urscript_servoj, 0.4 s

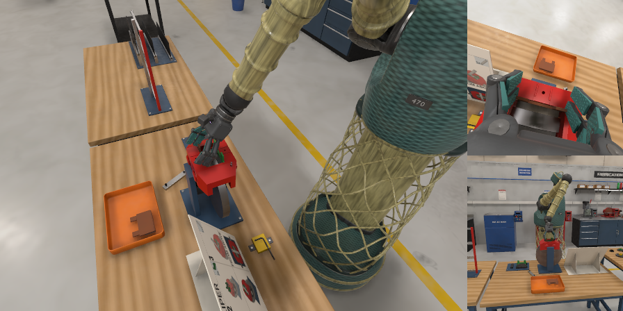R joints 127 -9 -30 131 -26 40 -133, 632 -453 338, 57 -25 -79, -40 -92 0, 88. Torso joints 802. Base. Camera 986 34 944, -51 -47 -72, -68 73 1
servoj([2.2228, -0.1589, -0.5320, 2.2857, -0.4597, 0.7010, -2.3193])
rq_move(56)
set_torso([0.802])
set_base([0.000, 0.000, 0.0000])

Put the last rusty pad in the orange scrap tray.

servoj([2.2814, -0.1588, -0.5350, 2.3019, -0.4976, 0.6680, -2.3092])
rq_move(78)
set_base([0.000, 0.000, 0.0001])
